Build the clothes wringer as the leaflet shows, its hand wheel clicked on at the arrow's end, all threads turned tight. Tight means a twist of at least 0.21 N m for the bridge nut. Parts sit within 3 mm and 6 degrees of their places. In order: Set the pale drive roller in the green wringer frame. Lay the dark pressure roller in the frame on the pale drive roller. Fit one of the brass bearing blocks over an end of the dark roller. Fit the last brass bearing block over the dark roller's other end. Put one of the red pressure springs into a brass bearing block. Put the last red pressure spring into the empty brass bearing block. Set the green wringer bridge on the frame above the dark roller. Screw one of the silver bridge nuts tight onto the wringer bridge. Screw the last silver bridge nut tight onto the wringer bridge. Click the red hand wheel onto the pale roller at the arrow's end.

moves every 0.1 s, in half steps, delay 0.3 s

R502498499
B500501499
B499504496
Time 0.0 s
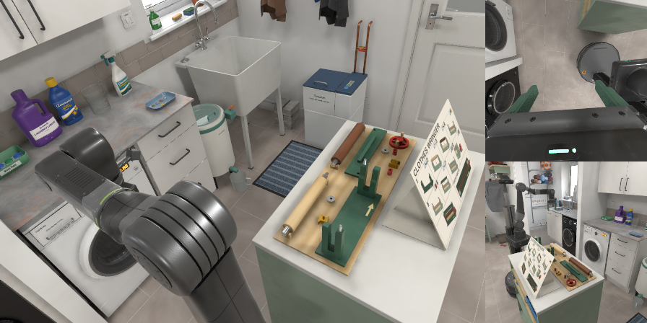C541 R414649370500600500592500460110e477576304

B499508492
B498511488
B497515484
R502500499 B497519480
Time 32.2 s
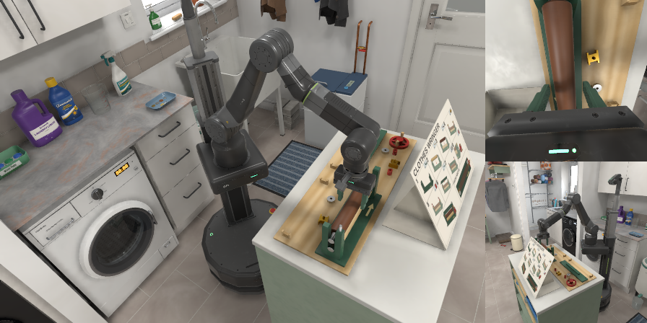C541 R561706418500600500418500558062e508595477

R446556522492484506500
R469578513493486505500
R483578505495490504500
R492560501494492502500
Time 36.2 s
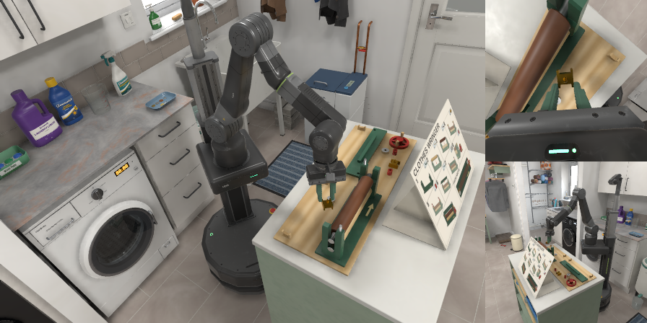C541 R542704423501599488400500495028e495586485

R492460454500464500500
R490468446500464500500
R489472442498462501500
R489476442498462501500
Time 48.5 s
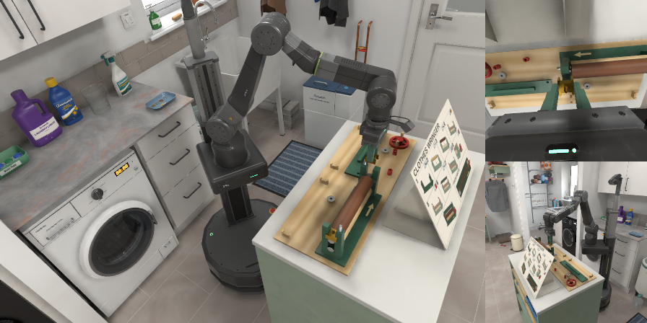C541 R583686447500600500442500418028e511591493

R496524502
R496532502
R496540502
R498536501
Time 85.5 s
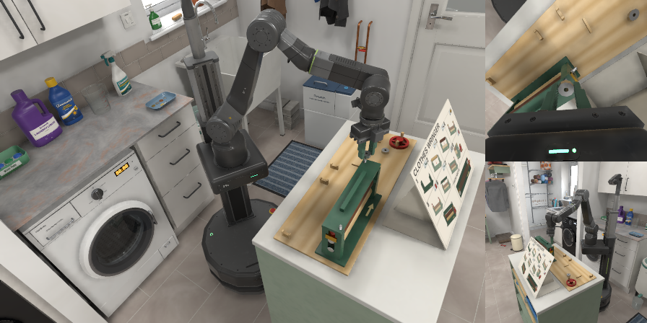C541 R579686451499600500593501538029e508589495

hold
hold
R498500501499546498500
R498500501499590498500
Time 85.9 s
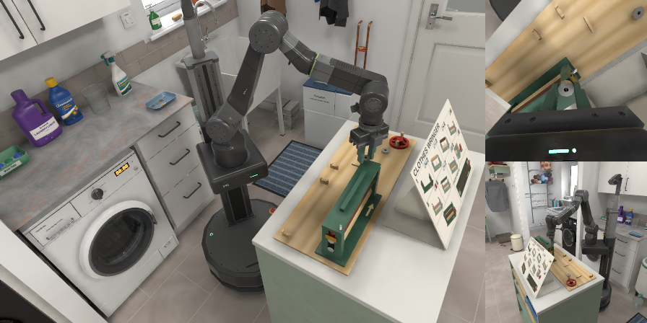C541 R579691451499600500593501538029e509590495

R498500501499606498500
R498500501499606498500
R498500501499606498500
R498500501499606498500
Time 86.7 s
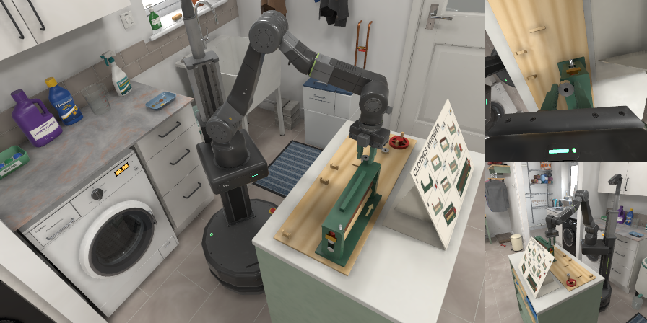C541 R579691451500600500565500424029e509590495

R498500501499606498500
R498500501499606498500
R498500501499608498500
R498500501500608500500
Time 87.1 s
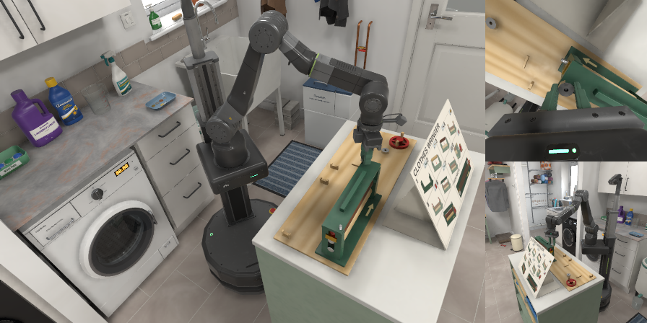C541 R579691451500600500500500400029e509590495

R498500501500606500500
R498498501499606498500
R498498501499606498500
R498498501500606500500
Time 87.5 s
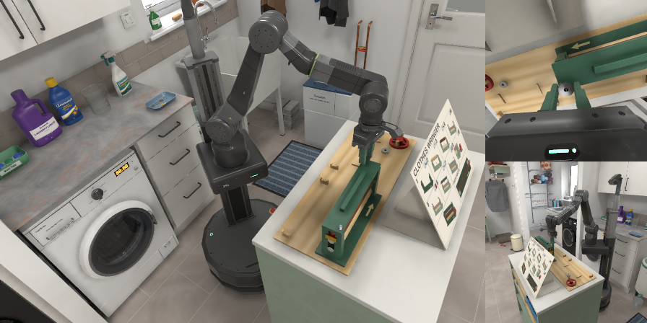C541 R579691451500600500427500431029e509590495

R498498501500606500500
R498498501499606498500
R498498501499606498500
R498498501500606500500
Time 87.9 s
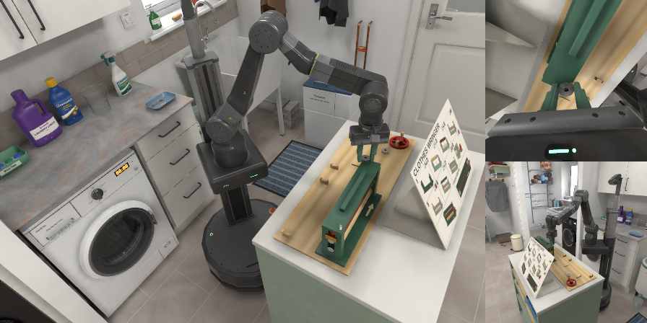C541 R579691451500600500400500506029e509590495

R498498501499606498500
R498498501499606498500
R498498501500606500500
R498498501500598500510
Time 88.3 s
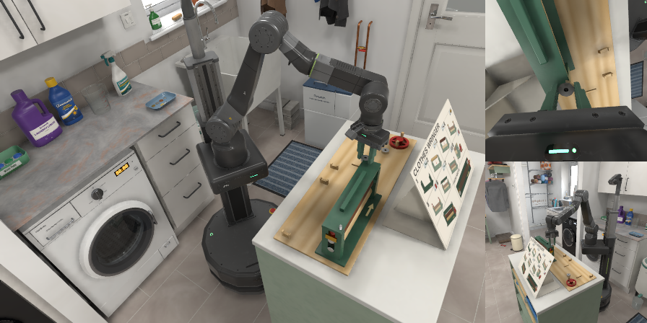C541 R579691451500600500443500583029e509590495

R498498501499560498509
R498498501497520499500
hold
R496498500500492500500
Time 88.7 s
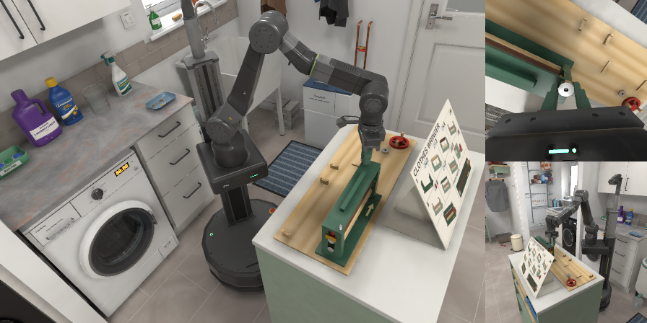C541 R579691451500600500514500599029e509590495

R496498500500454500500
R496498502500416500500
R498498501501398502500
R498498501501394502500
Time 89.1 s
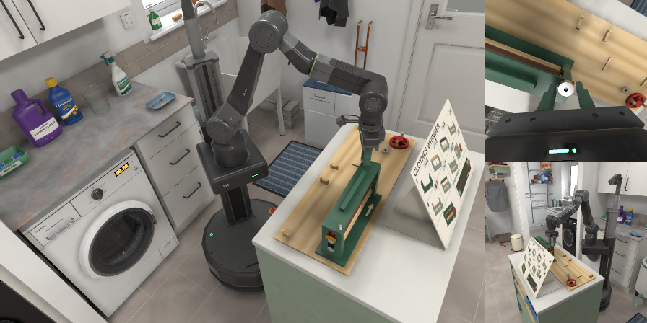C541 R579691451500600499510501599038e509590495

R498500501500394500500
R496500502500396500500
R496498502500396500500
R498498501500394500500
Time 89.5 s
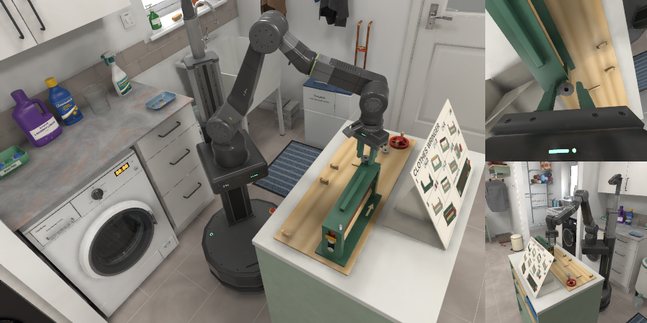C541 R579691451499600499438500579038e509590495

R497498499500394500500
R497498499501396502500
R498498501501396502500
R498498501500394500500
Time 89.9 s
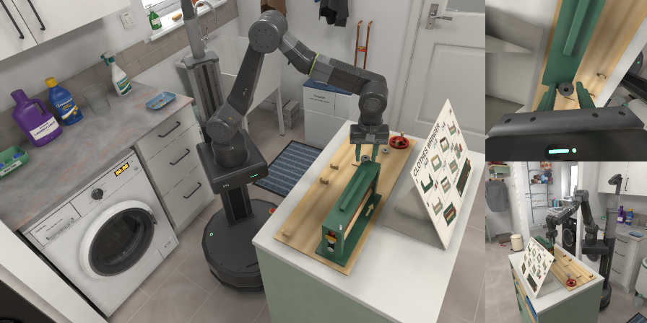C541 R579691451500600499400500510038e509589495

R496498502500394500500
R496498502500396500500
R498498501500394500500
R498498501500394500500
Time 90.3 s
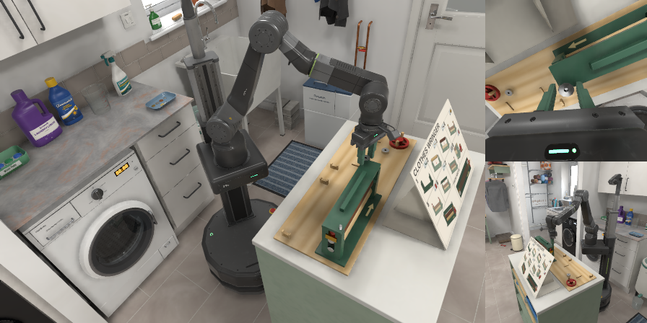C541 R579691450500600499418500443038e509590495

R498500501500396500500
R496500502500396500500
R496498502500394500500
R498498501500394500500
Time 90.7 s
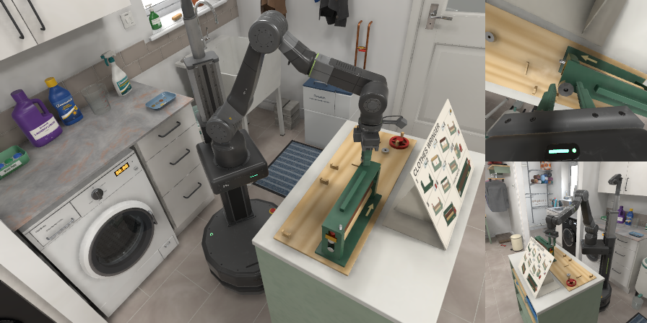C541 R579691451500600500485500401038e509590495

R498498501498394501500
R498498501498396501500
R496498502500396500500
R496498502500394500500
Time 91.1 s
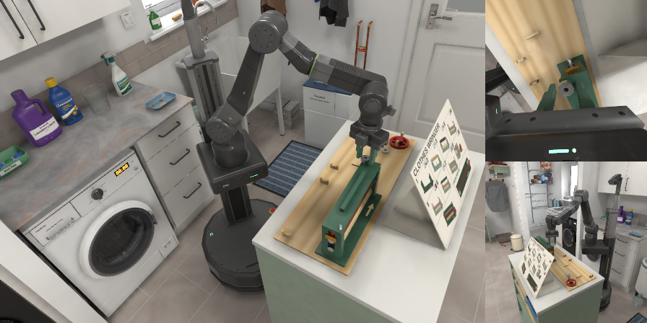C541 R579691451500600500569500427038e509590495

R498498501500394500500
R498498501500394500500
R498498501500396500500
R497498499500404500500
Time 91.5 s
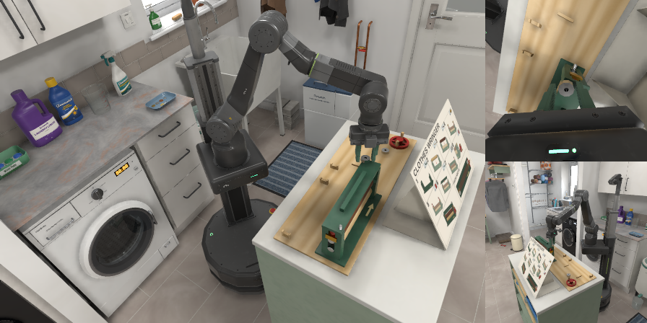C541 R579691451500600500600500499038e509590495

R498498501500440500500
R498500501500478500500
hold
R496498502500500500462
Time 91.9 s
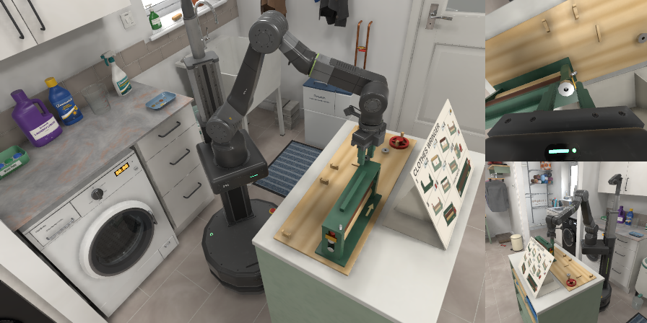C541 R579691450500600500575500566038e509590495

hold
hold
hold
hold
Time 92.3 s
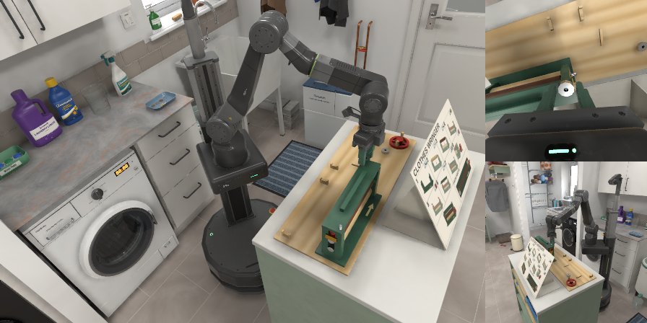C541 R579691451500600500572500570038e509590495

hold
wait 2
R498498501500546500500
R498498501499590498500
R498498501499604498500
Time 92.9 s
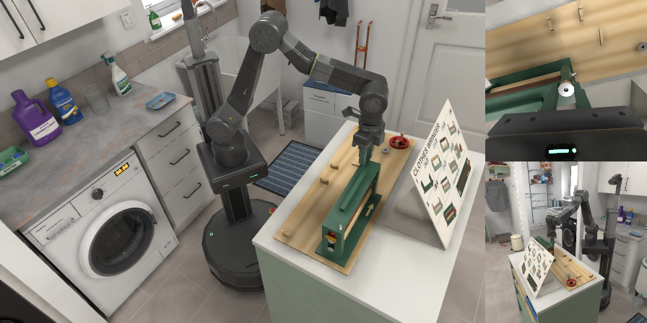C541 R579691451500600500572500570029e509590495

R497498499500606500500
R497498499500606500500
R497498499499604498500
R498498501499604498500
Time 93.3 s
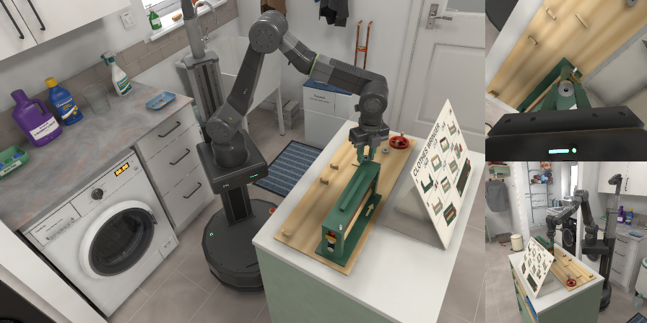C541 R579691451500600500599500513029e509590495

R498498501500606500500
R498498501500606500500
R497498499499606498500
R497498499499606498500
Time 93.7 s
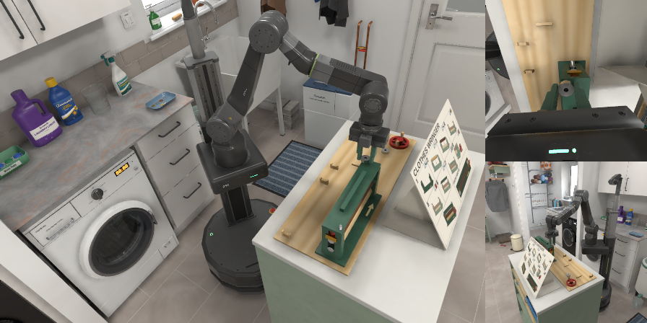C541 R579691451500600500578500437029e509590495

R498498501500606500500
R498498501498604501500
R498498501497604499500
R496498502499606498500
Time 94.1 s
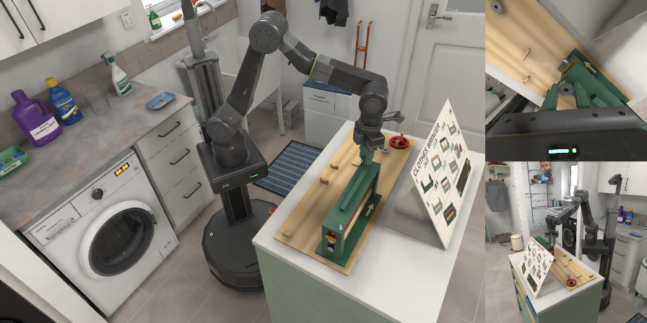C541 R579691451500600500508500400029e509590495

R496498502500606500500
R496498502500606500500
R498498501500606500500
R498498501500604500500
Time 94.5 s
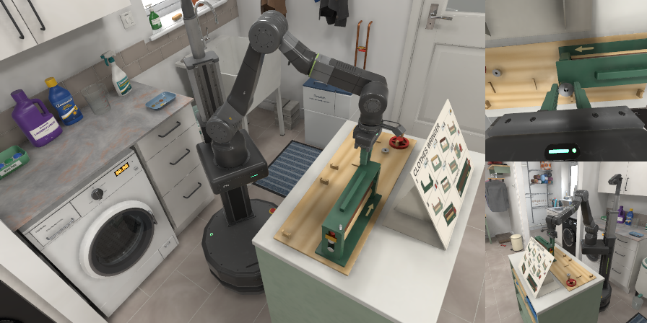C541 R579691451500600500434500425029e509590495

R498496501499604498500
R498496501500606500500
R498496501500606500500
R498496501497606499500
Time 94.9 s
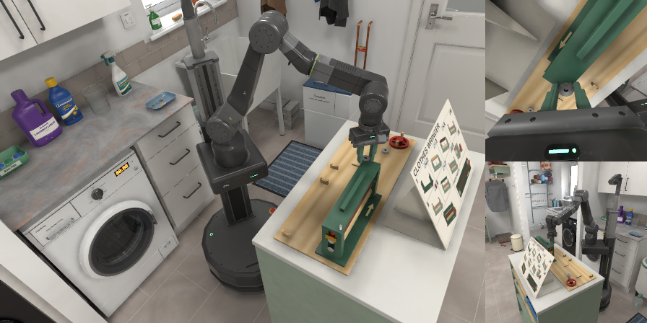C541 R579691451500600500400500496029e509590495

R498496501497606499500
R498496501499604498500
R498496501499604498500
R498496501499606498500
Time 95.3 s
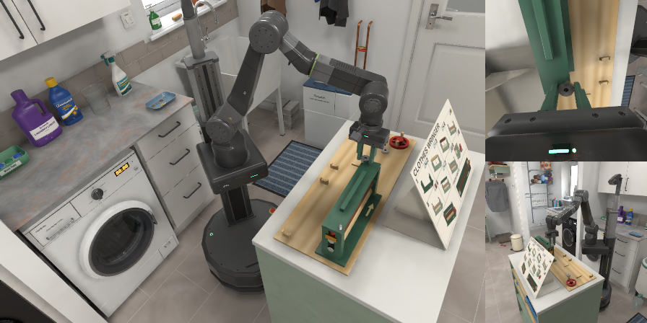C541 R579691451499600499428500570029e509590495

R498496501499598498510
R498496501499560498509
R498496501499522498500
hold
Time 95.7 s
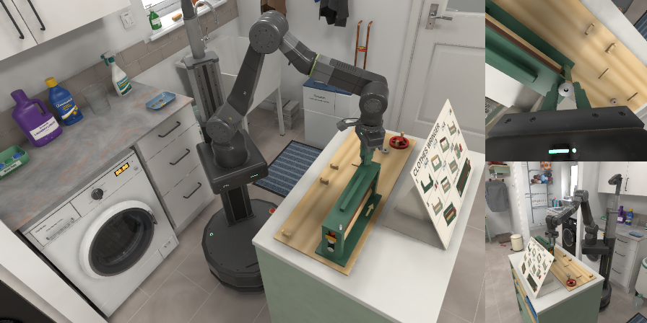C541 R579691451499600500490500600029e509590495

R498498501498492501500
R498500501498454501500
R496500502500414500500
R496498500500398500500
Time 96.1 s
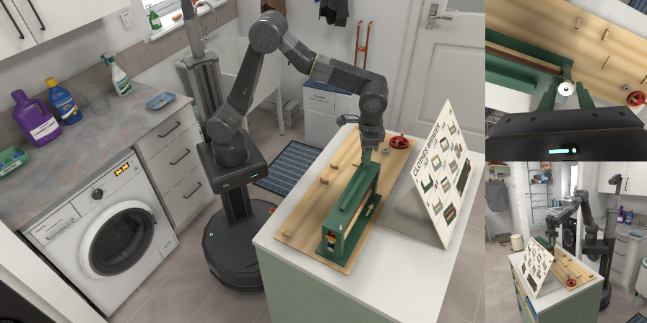C541 R579691451500600500518500598038e509590495

R496498500500396500500
R498498501501394502500
R498498501501394502500
R498498501500394500500
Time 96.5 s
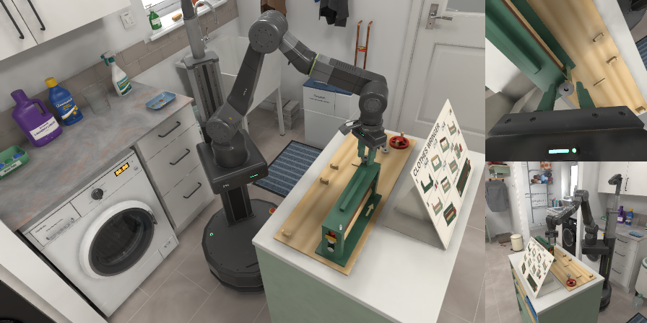C541 R579691450500600499455501590038e509590495

R496498502500394500500
R496498502500394500500
R498500501500394500500
R498498501500396500500
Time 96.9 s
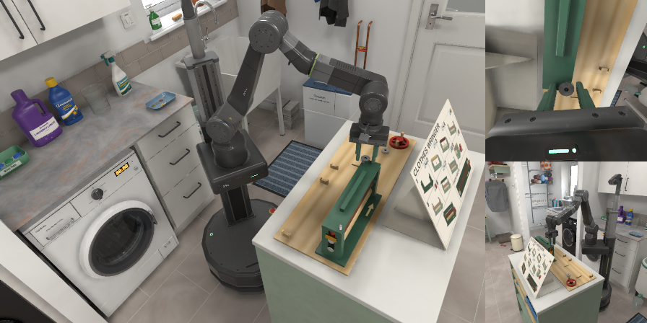C541 R579691450500600499404500529038e509590495

R498498501501396502500
R496498502501394502500
R498500501500394500500
R498498501500394500500
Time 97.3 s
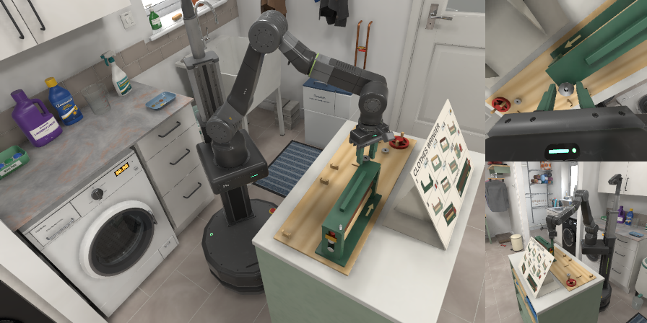C541 R579691451500600499413500451038e509589495

R496498502500394500500
R496498502500394500500
R498498501500396500500
R498498501500396500500
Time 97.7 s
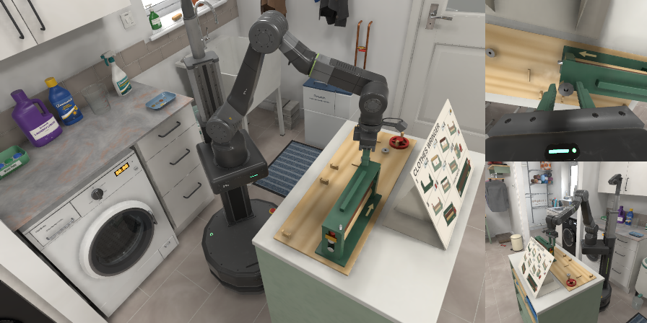C541 R579691451500600500476500403038e509590495

R498498501500394500500
R497498499500394500500
R498498501500394500500
R496498502500394500500
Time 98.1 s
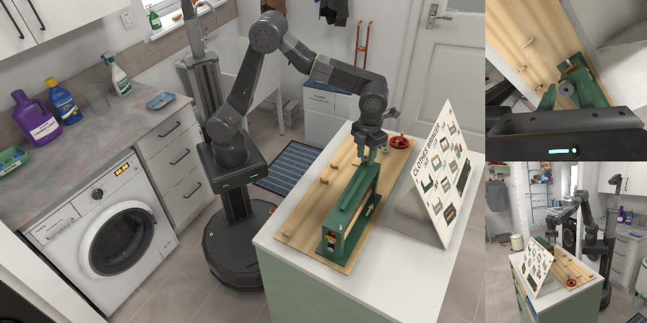C541 R579691451500600500553500415038e509590495

R496498502500394500500
R498498501500396500500
R498498501500396500500
R498500501500394500500
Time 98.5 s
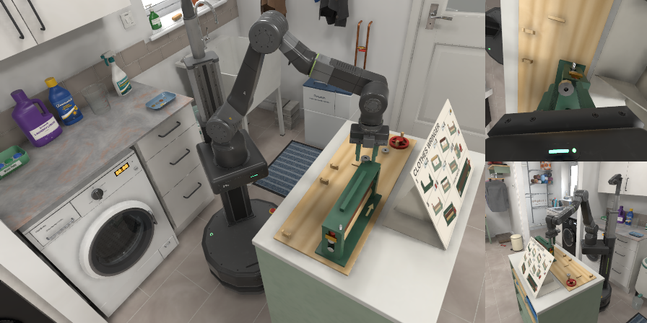C541 R579691451500600500596500471038e509590495

R498500501500402500500
R498498501499440498500
R496498502499480498500
R496498502500496500500
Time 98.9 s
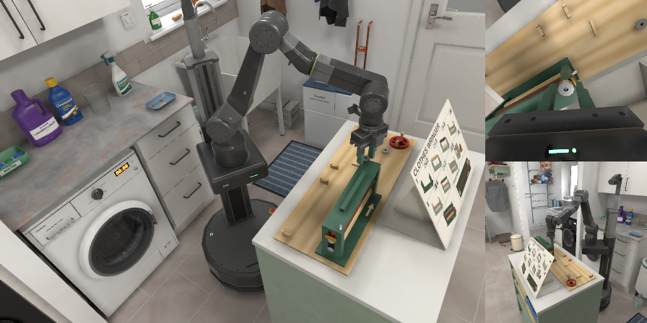C541 R579691451499600500582501557038e509590495

R498498501500500500462
hold
hold
hold
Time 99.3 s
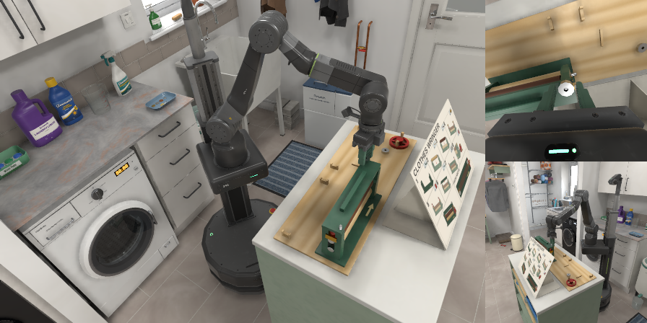C541 R579691451500600500571500571038e509590495

hold
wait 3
R496498502500544500500
R496498502500590500500
R498498501500604500500
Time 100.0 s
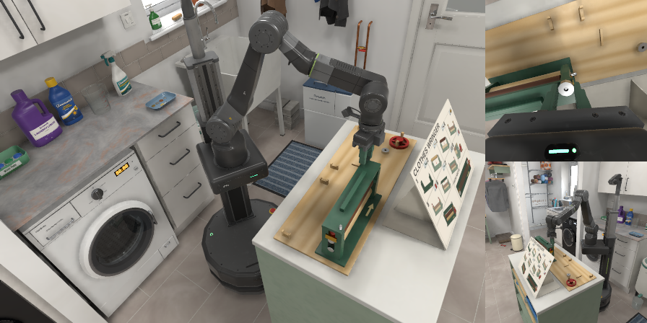C541 R579691451500600500571500570029e509590495

R498498501500606500500
R498498501500606500500
R498498501500606500500
R498498501499606498500
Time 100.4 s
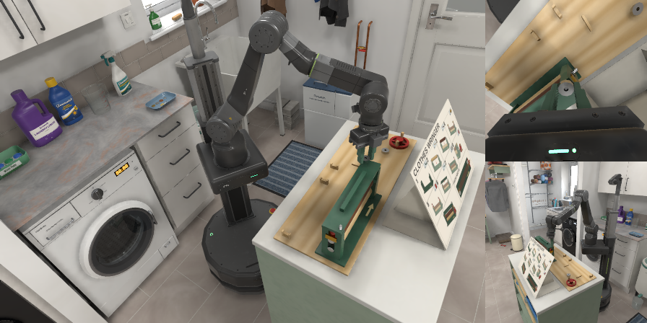C541 R579691451500600500597500524029e509590495

R498498501499606498500
R498498501500604500500
R498498501499604498500
R498498501499606498500
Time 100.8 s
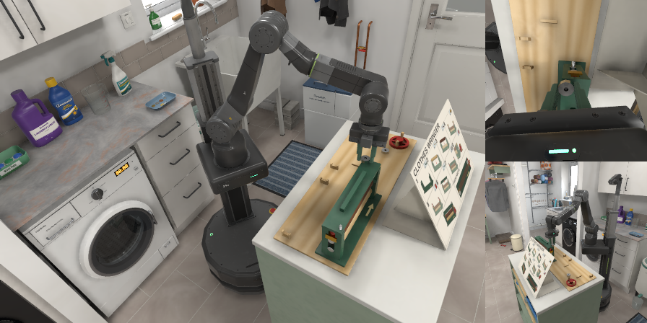C541 R579691451500600500584500446029e509590495

R498498501500606500500
R498498501500606500500
R498498501499606498500
R498498501497606499500
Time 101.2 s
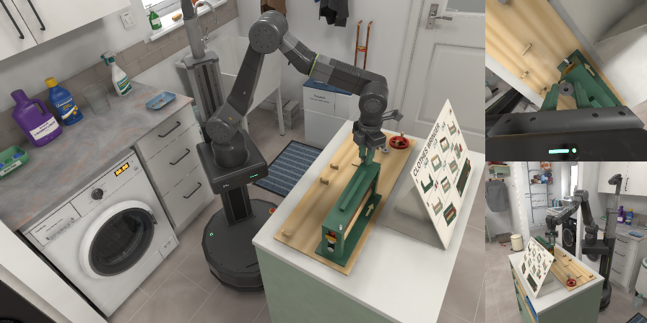C541 R579691451500600500520500402029e509590495

R498496501500606500500
R498496501500606500500
R498496501500604500500
R498496501499604498500
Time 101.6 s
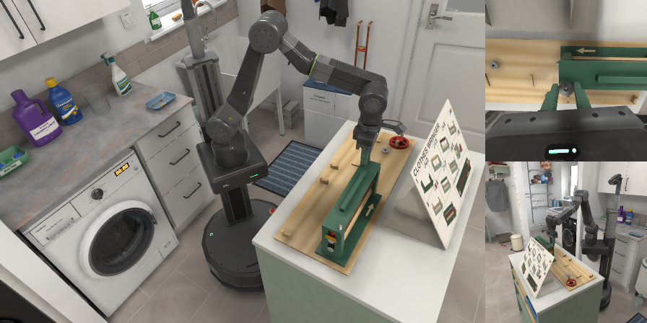C541 R579691451500600500442500418029e509590495

R497496499497606499500
R497496499500606500500
R498496501500606500500
R498496501499606498500
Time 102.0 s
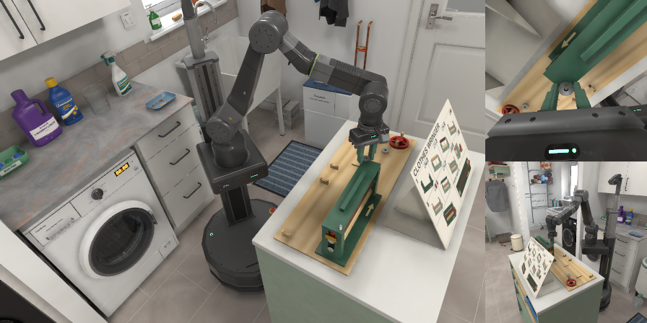C541 R579691451500600500401500485029e509590495

R498496501499606498500
R497496499499606498500
R497496499499606498500
R498496501497606499500
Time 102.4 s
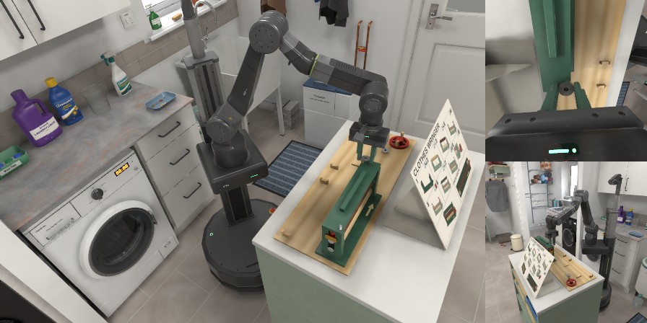C541 R579691451500600500421500561029e509590495

R498496501498598501510
R498496501500560500509
R498496501499520498500
hold
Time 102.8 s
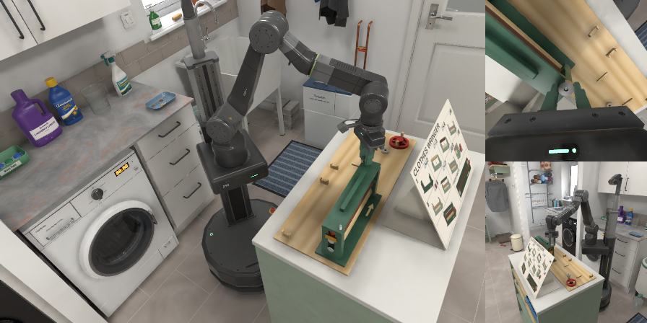C541 R579691451500600500490500600029e509590495

R496498502500492500500
R496500502500454500500
R496500502500414500500
R498498501500398500500
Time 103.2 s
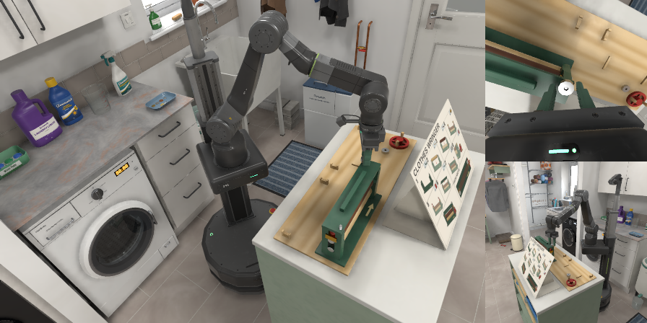C541 R579691451500600500517500598038e509590495

R498498501500396500500
R496498500500394500500
R496498502500394500500
R498498501500396500500
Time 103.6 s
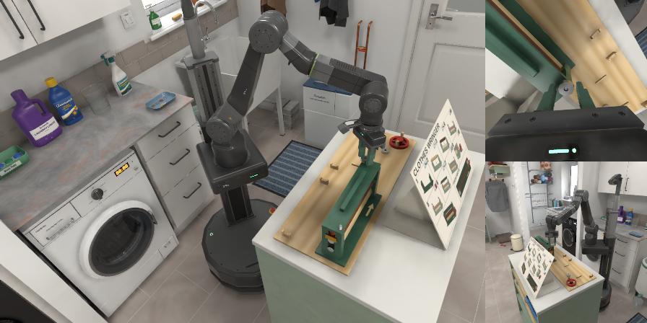C541 R579691451500600500464500593038e509590495

R498498501500396500500
R498498501500394500500
R496498502500394500500
R496498502500394500500
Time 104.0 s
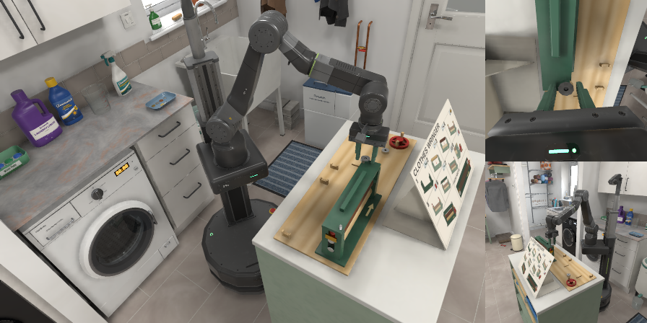C541 R579691451500600500412500548038e509590495

R498498501500394500500
R498498501500394500500
R498500501498396501500
R497500499498396501500
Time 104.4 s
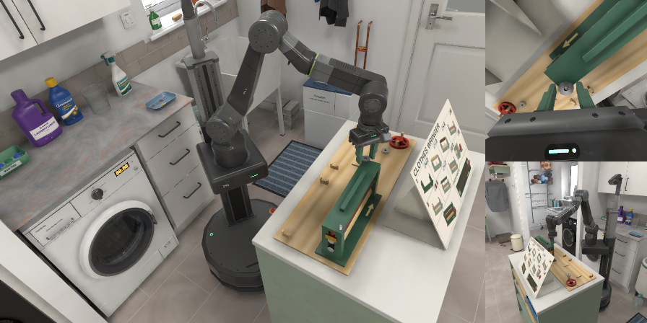C541 R579691451500600500409500460038e509589495

R496498502500394500500
R496498502501394502500
R498498501500394500500
R498498501500394500500
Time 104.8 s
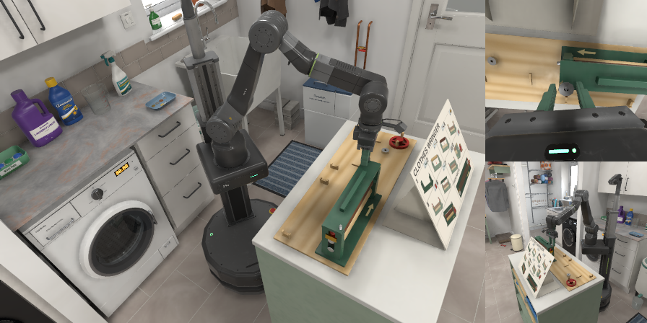C541 R579691451500600499456499410038e509590495

R496498500500396500500
R498498501500396500500
R498498501500394500500
R498498501500394500500
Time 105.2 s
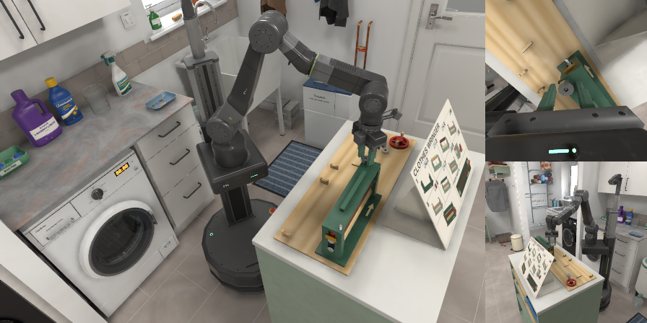C541 R579691451500600500545500411038e509590495

R498498501500394500500
R498498501500394500500
R496498502500396500500
R496498502500396500500
